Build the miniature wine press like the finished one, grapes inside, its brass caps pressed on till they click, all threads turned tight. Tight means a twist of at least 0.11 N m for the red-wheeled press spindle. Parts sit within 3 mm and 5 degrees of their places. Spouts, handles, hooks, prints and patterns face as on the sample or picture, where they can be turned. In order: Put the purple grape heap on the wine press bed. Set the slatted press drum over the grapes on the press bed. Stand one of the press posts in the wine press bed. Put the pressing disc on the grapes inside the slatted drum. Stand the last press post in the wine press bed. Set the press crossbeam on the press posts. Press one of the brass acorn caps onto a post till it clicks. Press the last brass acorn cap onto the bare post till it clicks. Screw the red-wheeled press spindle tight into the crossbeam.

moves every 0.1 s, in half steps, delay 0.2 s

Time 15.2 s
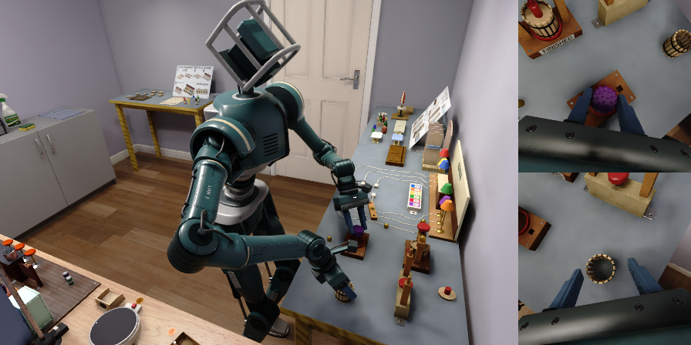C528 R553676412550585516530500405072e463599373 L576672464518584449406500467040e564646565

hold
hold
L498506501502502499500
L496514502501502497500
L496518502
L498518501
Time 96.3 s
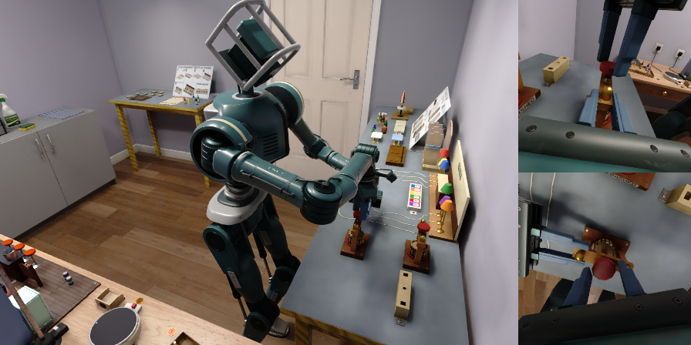C528 R575655466501600499522499403043e531599405 L579663473458517411409501542021e556646582

R502500499500394500500
R500500500500394500500
R500500500500396500500
R500500500500396500500
R500500500500394500500
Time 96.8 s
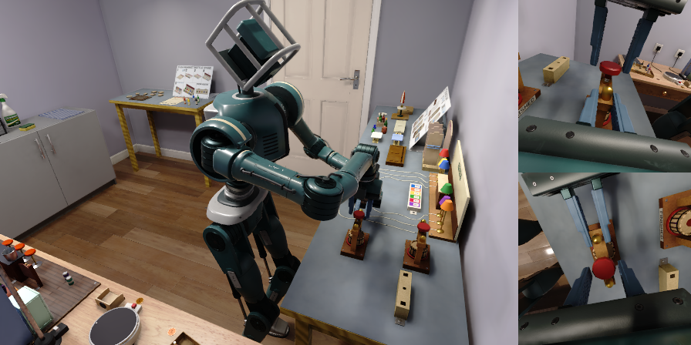C528 R575655466501600499593499464043e531596405 L579663473458517411409501542021e556646582

R500500500500394500500
R500500500500394500500
R500500500500394500500
R501500502500394500500
R501500502500394500500
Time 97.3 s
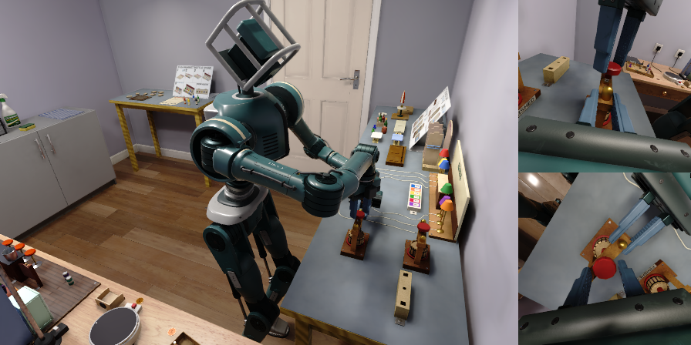C528 R575655466501600499583500556043e532594405 L579663473458517411409501542021e556646582

R500500500500394500500
R500500500500396500500
R500500500498408501500
R500500500498426501500
R500500500500458500500
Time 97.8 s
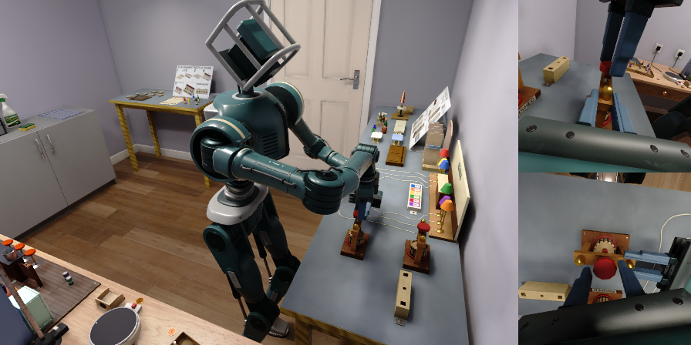C528 R575655466501600499502501600043e532592405 L579663473458517411409501542021e556646582

hold
hold
R500500500500500500491
hold
hold
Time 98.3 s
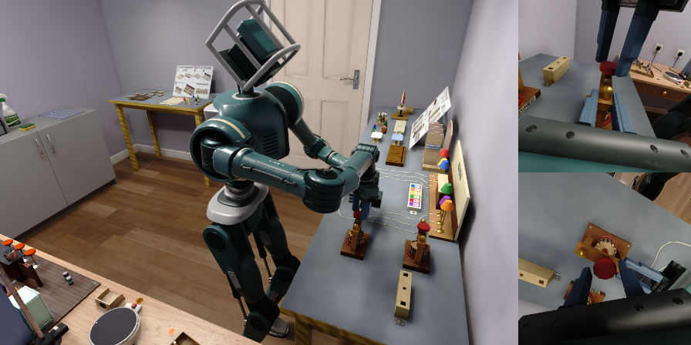C528 R575655466501600499476501597042e532591405 L579663473458517411409501542021e556646582

hold
R500500500500506500500
R500500500500528500497
R500500500500556500500
R500500500500582500500
R500500500500598500500
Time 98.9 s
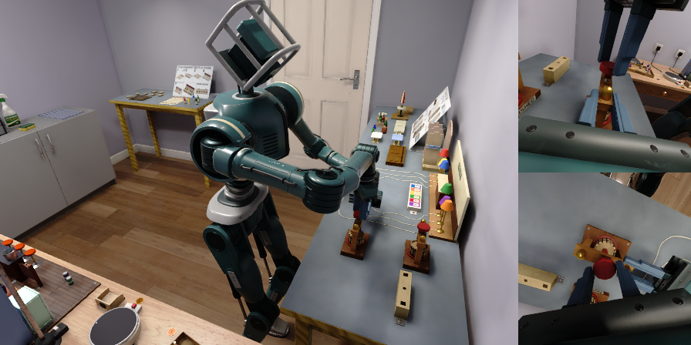C528 R575655466501600499489501599036e532592405 L579663473458517411409501542021e556646582

R500500500500604500500
R500500500500606500500
R500500500500606500500
R500500500500604500500
R500500500500606500500
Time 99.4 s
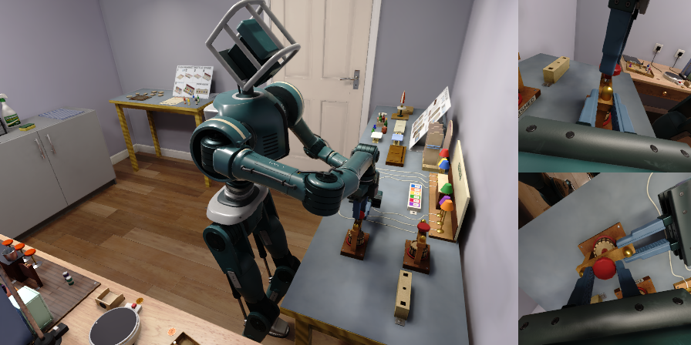C528 R575656466501600498571501570036e532593405 L579663473458518411409501542021e556646582

R500500500500606500500
R500500500500606500500
R500500500499606498500
R502500499499604498500
R501500497501606497500
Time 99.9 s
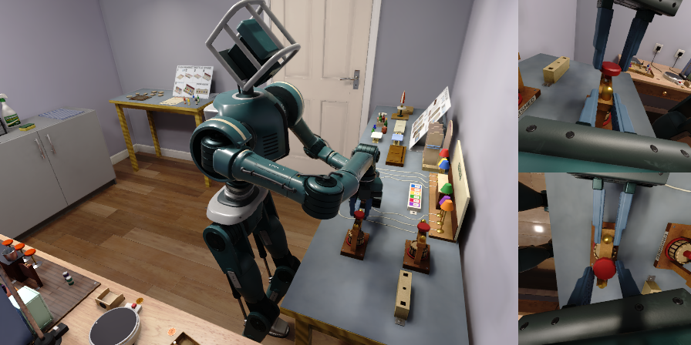C528 R575656466500600499598500480036e532596405 L579663473458517411409501542021e556646582

R501502497500606500500
R499502498500606500500
R502502499499606498500
R502502499499606498500
R502502499498606501500e501502502
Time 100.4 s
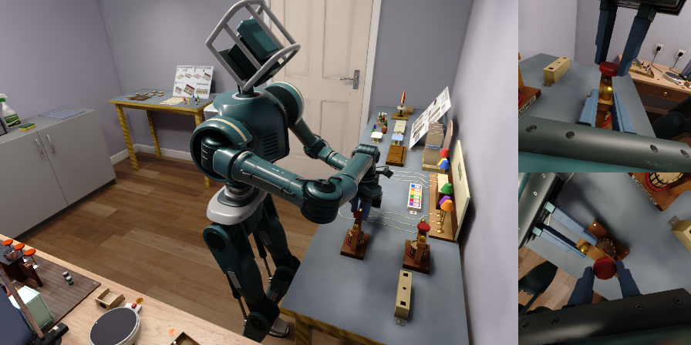C528 R575656466500600499539499408036e531598405 L579663473459518411409501542021e556646582

R499502498498606501500
R499502498497604499500
R501502497499606498500
R501502497500606500500 L500500500
R501502497498606501500
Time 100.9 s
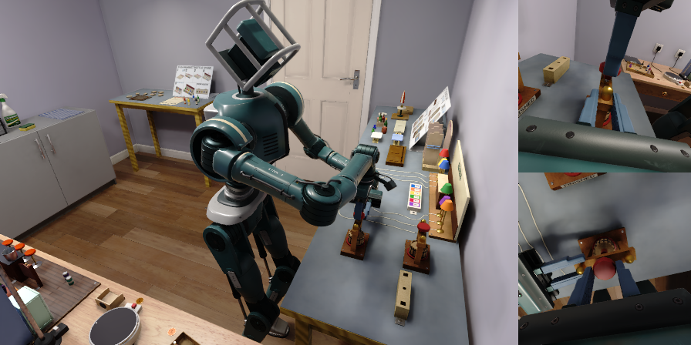C528 R575656466501600499447500415036e531600405 L579663473459517411409501542021e556646582

R501502497498606501500
R501502497500604500500
R501502497500592500500
R501502497498574501500
R501502497498542501500
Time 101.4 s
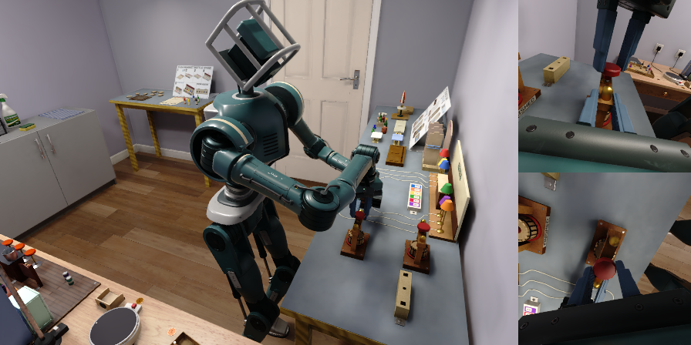C528 R575656466501600500400501495036e530604406 L579663473459518411409501542021e556646582

hold
hold
R499502498499470498507
R499502498499438498500
R500502500500414500500
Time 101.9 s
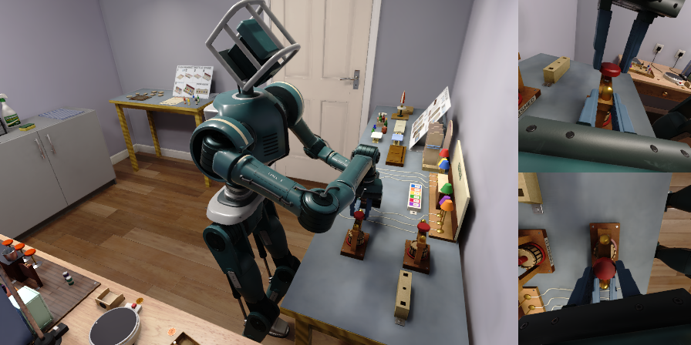C528 R575656466501600499402501519036e530606406 L579663473459517411409500542021e556646582

R501498502500398500500
R501498502500390500500
R500500500500390500500
R500500500500390500500
R500500500500388500500
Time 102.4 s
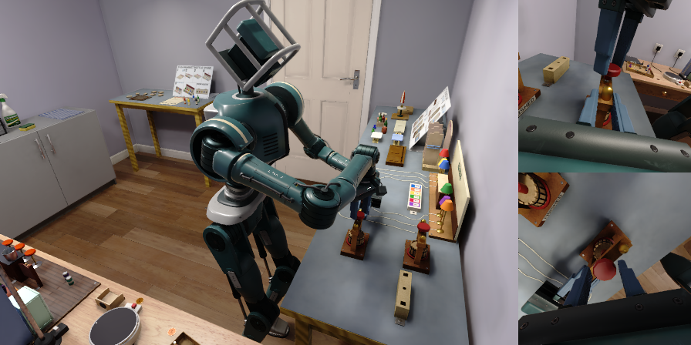C528 R575656466501600499421500438043e530602405 L579663473458517411409501542021e556646582

R500500500500388500500
R500500500500390500500
R500500500500390500500
R501500502500390500500
R501500502500390500500
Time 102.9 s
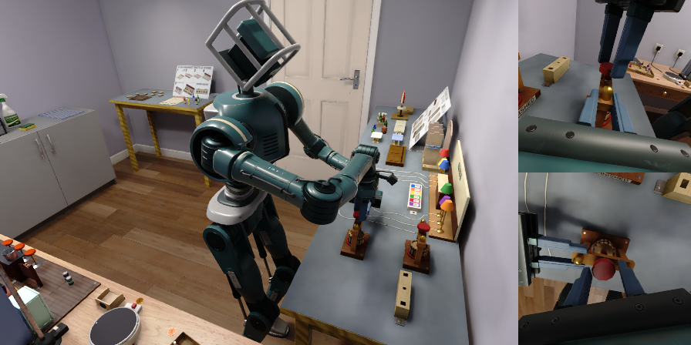C528 R575656466501600499511499401043e531599405 L579663473458517411409501542021e556646582

R500500500500390500500
R500500500500390500500
R498500501500390500500
R500500500500390500500
R500498500501390502500
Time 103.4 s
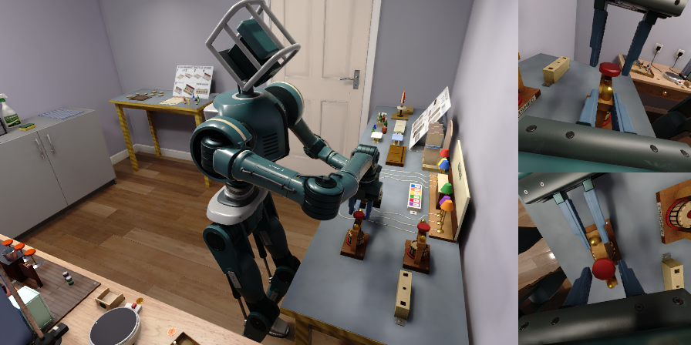C528 R575656466501600498590498456043e531596405 L579663473458518411409501542021e556646582

R500498500501390502500
R500500500500390500500
R500502500500390500500
R500500500500390500500
R500500500500390500500
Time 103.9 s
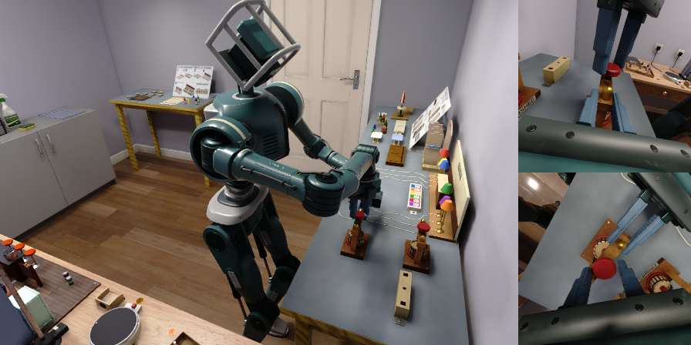C528 R575656466501600498585500553043e532594405 L579663473458518411409501542021e556646582

R500500500500390500500
R500500500500390500500
R500500500500392500500
R500500500500404500500
R500500500500424500500
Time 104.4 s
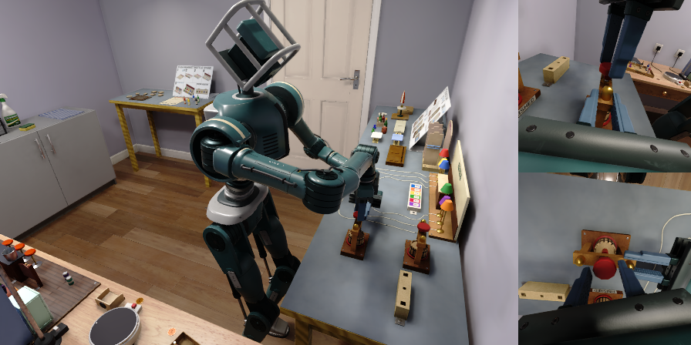C528 R575656466501600499500501600043e532592405 L579663473458518411409501542021e556646582

R500500500500456500500
hold
hold
R500500500500500500491
hold
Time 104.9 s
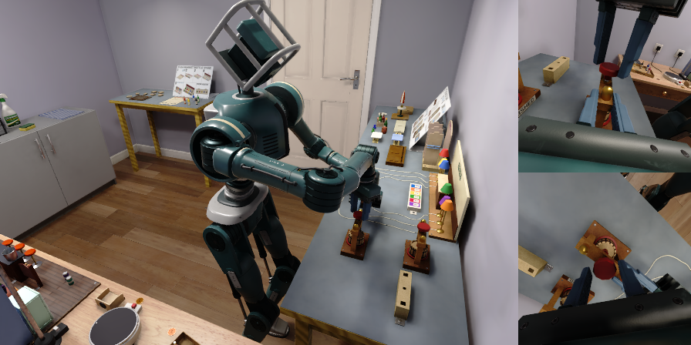C528 R575656466501600499456502590043e532591405 L579663473458518411409501542021e556646582

hold
hold
R500500500500506500500
R500500500500530500497
R500500500500558500500
R500500500500584500500
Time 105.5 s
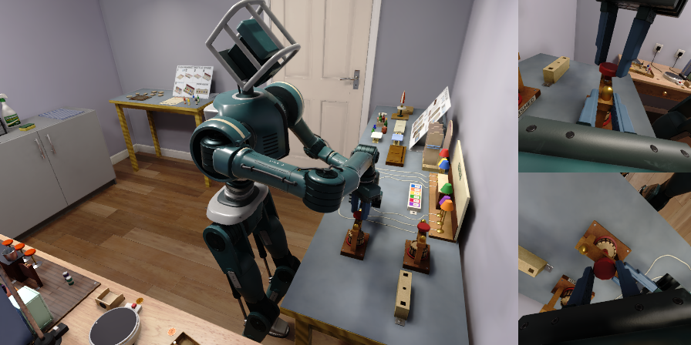C528 R575656466501600499457502590036e532591405 L579663473458518411409501542021e556646582

R500500500500600500500
R500500500500610500500
R500500500500610500500
R500500500500610500500
R502500499500610500500
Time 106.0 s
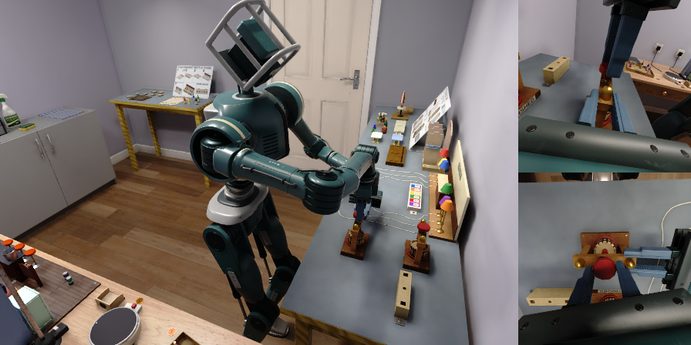C528 R575656466501600498532501595036e532593405 L579663473458518411409501542021e556646582

R502500499502610499500
R500500500502610499500
R500500500500610500500
R500500500500610500500
R500500500499612498500
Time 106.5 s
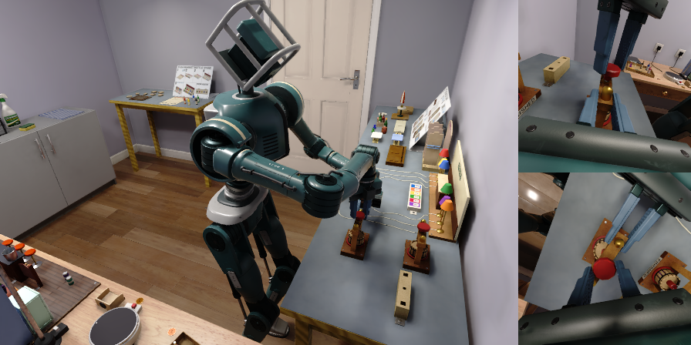C528 R575656466500600499597500523036e532595405 L579663473459518411409501542021e556646582

R500500500499610498500
R502500499499612498500
R502500499500610500500
R502500499500610500500
R499500498499610498500
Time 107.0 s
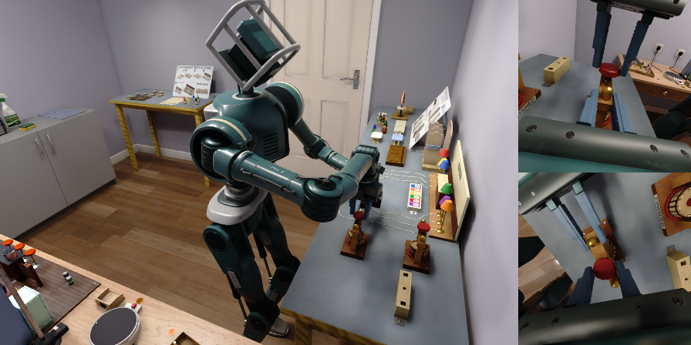C528 R575656466501600499578499437036e531598405 L579663473458518411409501542021e556646582

R500500500497612499500
R502500499498610501500
R502500499500610500500
R499500498499610498500
R499500498497610499500
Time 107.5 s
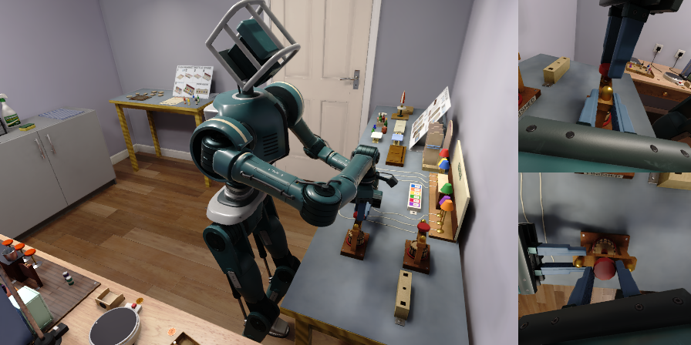C528 R575657466500600499478499402036e531601406 L579663473459517411409501542021e556646582

R501500497498610501500e498508501
R502502499498612501500
R502500499500608500500
R499500498500594500500
R499500498498574501500
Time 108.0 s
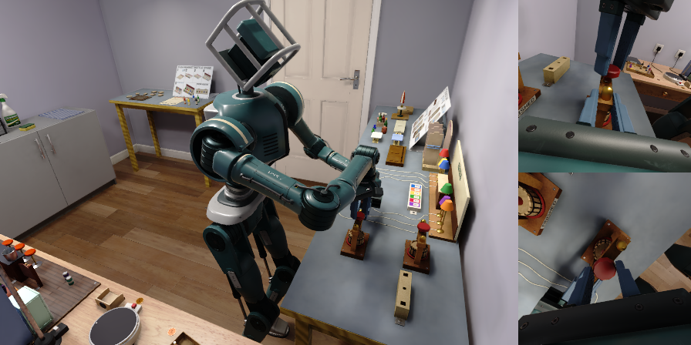C528 R575657466501600499406500467036e530604406 L579663473459517411409500542021e556646582

R499500498498544501500
R502500499500516500500
hold
hold
R499500498500470500507
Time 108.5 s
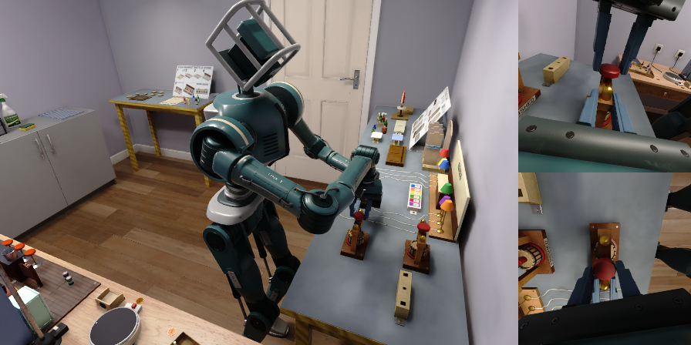C528 R575657466501600499402501522036e529607406 L579663473459517411409500542021e556646582

R499500498500436500500
R500500500500410500500
R501500502500396500500
R499500503500390500500
R498500501500388500500
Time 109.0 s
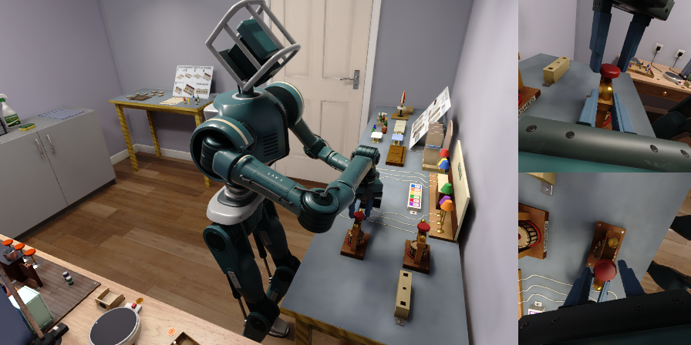C528 R575657466501600499401500483043e530605406 L579663473458517411409501542021e556646582

R500500500500388500500
R500500500500388500500
R501500502502388499500
R500500500502388499500
R499500498500388500500
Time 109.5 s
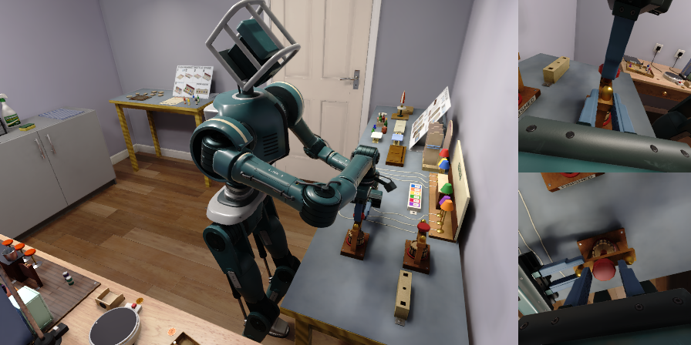C528 R575657466501600498463499407043e531601406 L579663473458517411409501542021e556646582

R500498500500388500500
R501500502500388500500
R500500500500388500500
R500500500500388500500
R500500500500388500500
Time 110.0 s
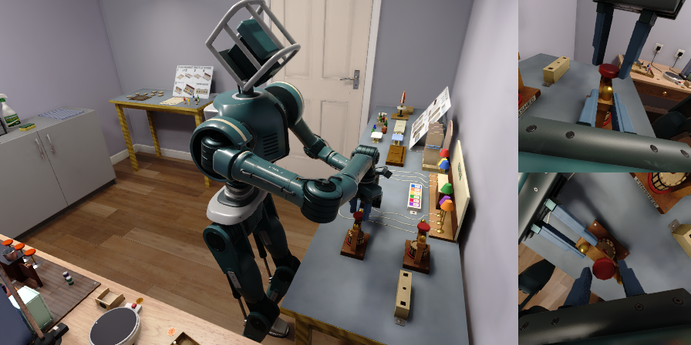C528 R575657466501600499560499420043e531598405 L579663473458518411409501542021e556646582

R500500500500388500500
R500500500500388500500
R500500500500388500500
R500500500500388500500
R501500502500388500500
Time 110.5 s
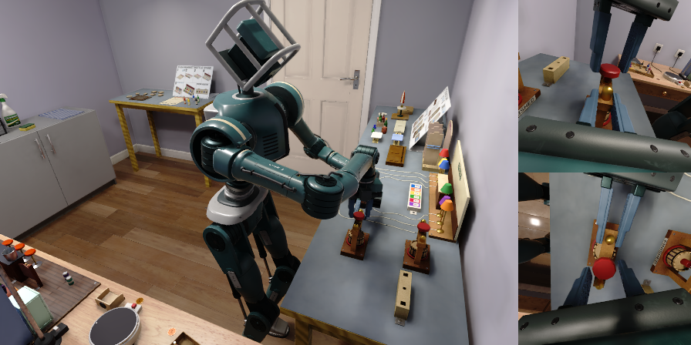C528 R575657466501600499599499510043e532595405 L579663473458518411409501542021e556646582

R500500500500386500500
R500500500500388500500
R500500500500388500500
R500500500500388500500
R500500500500390500500
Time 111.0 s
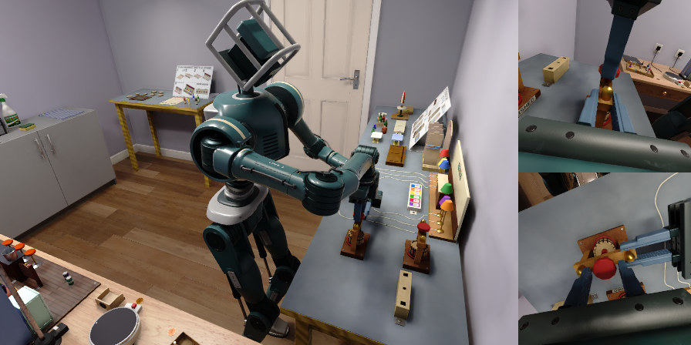C528 R575657466501600499542501591043e532593405 L579663473458518411409501542021e556646582

R500500500498404501500
R500500500498424501500
R500500500500456500500
hold
hold
